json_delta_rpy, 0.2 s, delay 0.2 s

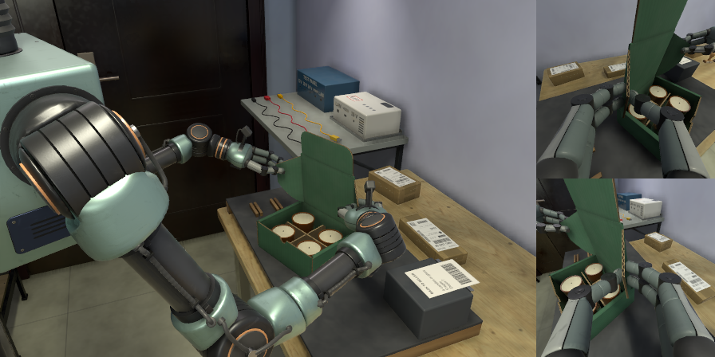R 655 -140 232, 62 72 -32, 76 -65 1, 0, tips 0 -9 145, 12 7 146, -12 8 147. L 654 132 232, 61 -72 -32, -76 -65 0, 0, tips 0 9 145, 12 -6 146, -12 -8 146. Base. Camera -39 -684 772, 55 69 -47, 77 -64 -3

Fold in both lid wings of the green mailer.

{"right": {"position": {"x": -11.3, "y": 11.9, "z": -6.1}, "rotation": {"roll": 1.1, "pitch": -1.4, "yaw": -4.3}}, "left": {"position": {"x": -11.5, "y": -12.1, "z": -6.6}, "rotation": {"roll": -0.9, "pitch": -1.0, "yaw": 4.2}}}
